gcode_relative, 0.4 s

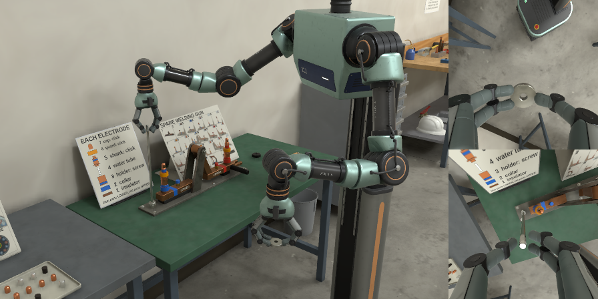R 612 -407 357, 0 0 -100, -98 -21 0, 17, tips 0 -18 145, 12 17 146, -12 15 146. L 412 333 236, 0 0 -100, -86 51 0, 28, tips 0 25 130, 12 -21 131, -12 -20 131. Base. Camera 906 1332 940, -31 -88 -36, -94 33 -1

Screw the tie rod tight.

T1 G91 G1 X-3.1 Y-3.9 Z0.7 A-0.2 B0.4 C47.7 S17.2
T2 G91 G1 X0.0 Y0.0 Z0.0 A0.0 B0.0 C0.0 S13.4
